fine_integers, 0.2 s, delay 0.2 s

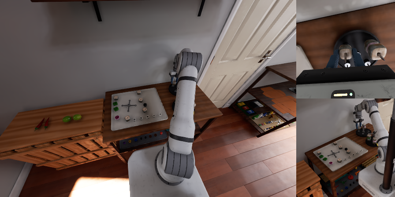R 674 -267 937, 0 0 -100, -7 -100 0, 36. Base. Camera 1 133 1527, 65 -14 -74, -22 -98 0
67392,-26737,93725,-31355,1080,34,3605,0,0,0

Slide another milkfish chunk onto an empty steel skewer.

67419,-26743,91451,-31361,1080,8,3511,24,1,0
